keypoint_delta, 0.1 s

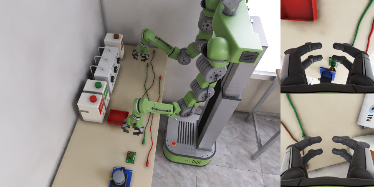R -15 1170 1250, -24 97 8, -96 -25 14, 24, tips 18 -20 131, 18 20 130, -18 20 130, -18 -20 130. L -62 1172 618, -24 97 -8, 96 23 -17, 24, tips 18 20 131, 18 -20 130, -18 -20 130, -18 20 131. Base. Camera 1242, 0 79 61, 100 1 0

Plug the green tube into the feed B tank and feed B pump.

R514508493526500495532512492t500500499i500500501m500500501r500500500 L519509489528500508535512505t500500500i500500500m500500500r500500499 B500500500
